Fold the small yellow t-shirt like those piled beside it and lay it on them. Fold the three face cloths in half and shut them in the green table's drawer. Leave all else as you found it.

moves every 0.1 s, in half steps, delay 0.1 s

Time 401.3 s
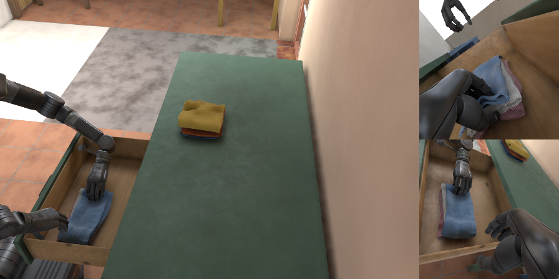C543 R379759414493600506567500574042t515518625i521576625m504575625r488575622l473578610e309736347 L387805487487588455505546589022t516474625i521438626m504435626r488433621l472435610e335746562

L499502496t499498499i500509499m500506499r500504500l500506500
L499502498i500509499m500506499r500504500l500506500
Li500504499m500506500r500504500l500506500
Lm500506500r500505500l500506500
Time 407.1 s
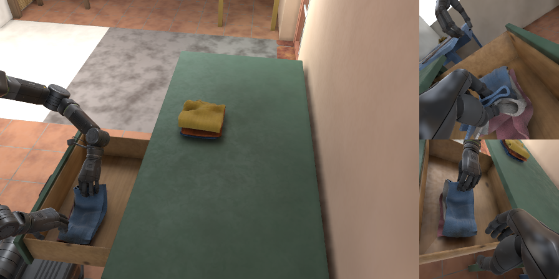C543 R379759414493600506567500574042t515518625i521576625m504575625r488575622l473578610e309736347 L387787477488596476505525597007t517467625i522445627m508444625r488448621l473451609e343738566

L496478483506500499500
L498480483506500499500e519488497
L499480485507500498500
L500488492
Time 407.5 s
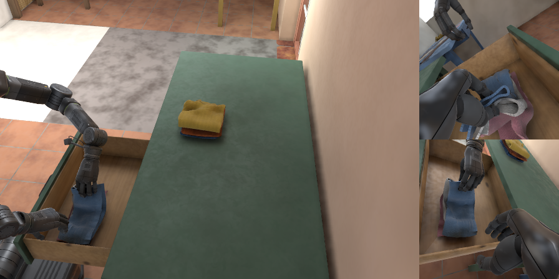C543 R379759414493600506567500574042t515518625i521576625m504575625r488575622l473578610e309736347 L386783473489597481506520598007t517467625i522445627m508444625r488448621l473451609e347736565

L499494498502500500500
L498498500
hold
hold
hold
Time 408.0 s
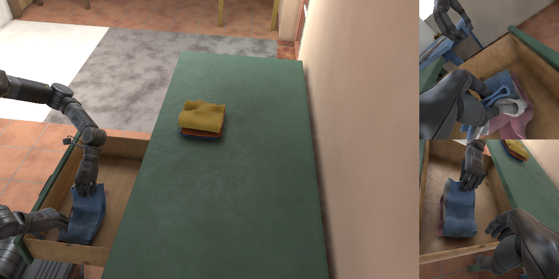C543 R379759414493600506567500574042t515518625i521576625m504575625r488575622l473578610e309736347 L386783473488598481506519598007t517467625i522445627m508444625r488448621l473451609e347736564

hold
L499502504506500499500
L499506506513500499500
L499508506517500498500
L499510506517500498500
L501510506516500500500
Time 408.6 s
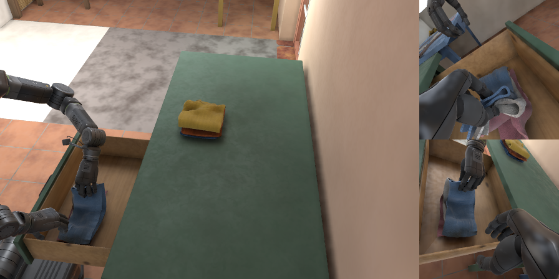C543 R379759414493600506567500574042t515518625i521576625m504575625r488575622l473578610e309736347 L386784474489599490506511599007t517467625i522445627m508445625r488448621l473451609e349735564

L501510506516500500500
L500508508517500498500
L498508508517500498500
L501508506517500498500
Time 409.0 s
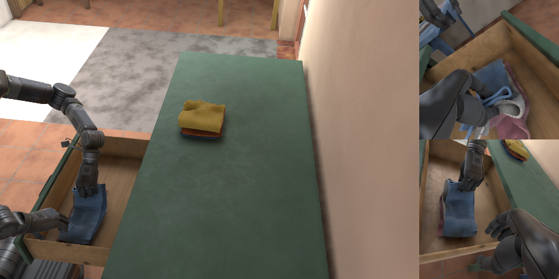C543 R379759414493600506567500574042t515518625i521576625m504575625r488575622l473578610e309736347 L386786476490599500506501600007t517467625i522445627m508445625r488448620l473451609e351734562

L499510506516500500500
L501510506517500498500
L500510508517500498500
L499510506517500498500
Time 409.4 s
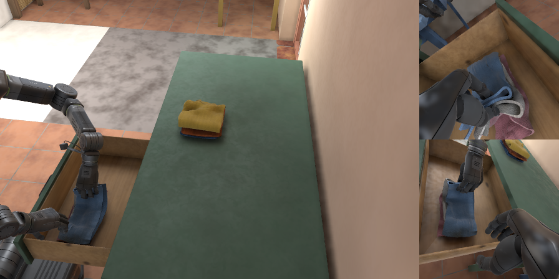C543 R379759414493600506567500574042t515518625i521576625m504575625r488575622l473578610e309736347 L387789478491599513506488599007t517467625i522446627m508445625r488448620l473451609e354733560

L499510506516500500500
L499508506516500500500
L500508508517498498500
L500510508517500498500
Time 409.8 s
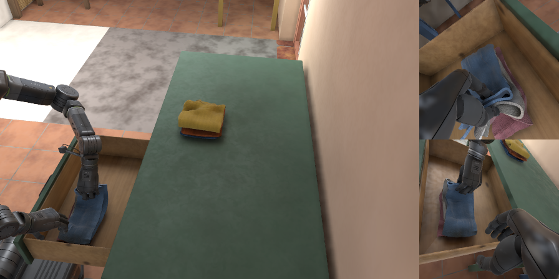C543 R379759414493600506567500574042t515518625i521576625m504575625r488575622l473578610e309736347 L387791479491597524506477597006t517467625i522446627m508445625r488448620l473451609e356733557

L498510508516500500500
L499510506515500499500
L501510506515500498500
L498512508517500498500
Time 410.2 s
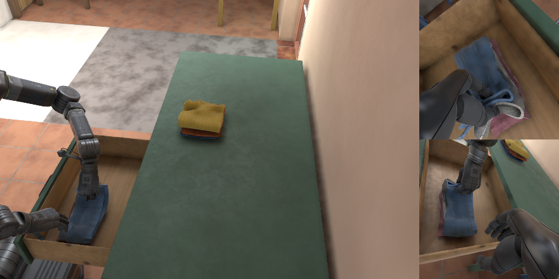C543 R379759414493600506567500574042t515518625i521576625m504575625r488575622l473578610e309736347 L387794481491594534505466594006t517467625i522446626m508445625r488449620l473451609e358733554

L498510508517500498500
L498512508516500500500
L501510506515500499500m497513494
hold
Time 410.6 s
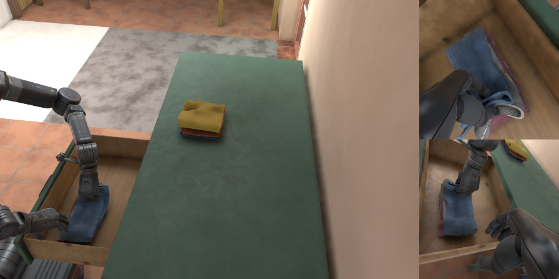C543 R379759414493600506567500574042t515518625i521576625m504575625r488575622l473578610e309736347 L387796483492589545505455589006t517467625i522446626m508445625r488449620l473451609e360733550

L500500502504500499500
L500498502
Lm498514493
hold
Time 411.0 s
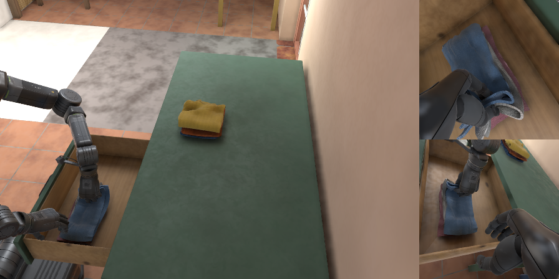C543 R379759414493600506567500574042t515518625i521576625m504575625r488575622l473578610e309736347 L387797483492588547505453588006t517467625i521446626m507445625r488449620l473451609e360733550

hold
hold
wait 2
L499498506
L498498508
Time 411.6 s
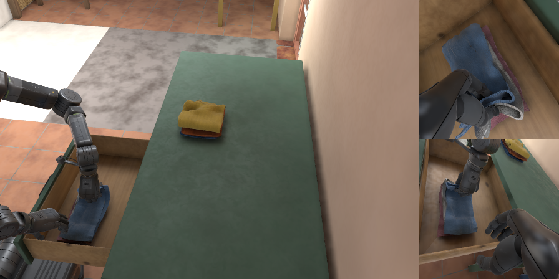C543 R379759414493600506567500574042t515518625i521576625m504575625r488575622l473578610e309736347 L387797483492588547505453588006t517467625i521446626m504445625r488449620l473451609e360733550

L500498510
L500498510
L499496512
L500496510
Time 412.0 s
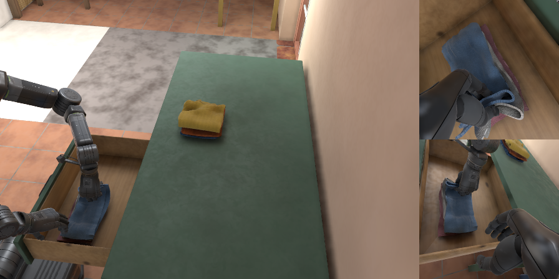C543 R379759414493600506567500574042t515518625i521576625m504575625r488575622l473578610e309736347 L387797485492588547505453588006t517467625i521446626m504445625r488449620l473451609e360733552

L500496510
L500498510
L500498510
L500498510
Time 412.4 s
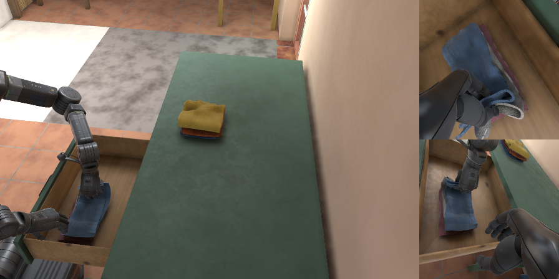C543 R379759414493600506567500574042t515518625i521576625m504575625r488575622l473578610e309736347 L387796487492588547505453588006t517467625i521446626m504445625r488449620l473451609e359732553

L500496508
hold
hold
hold
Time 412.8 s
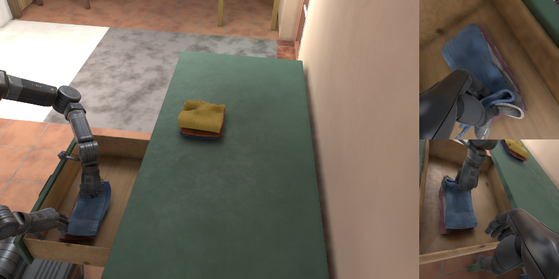C543 R379759414493600506567500574042t515518625i521576625m504575625r488575622l473578610e309736347 L387796488492588547505453588006t517467625i521446626m504445625r488449620l473451609e359732554

L499500504500500500500t505455476i498524488m501510495r500499500l499498500
L501500506t501478491i499505497m501496499r499489502l497486502
L500500510t499508499i500482500m500482500r499477502l498473501
L500498510t499520499i500475499m500478500r500474501l501472500
L500496508t498525500i500477498m500480500r500481500
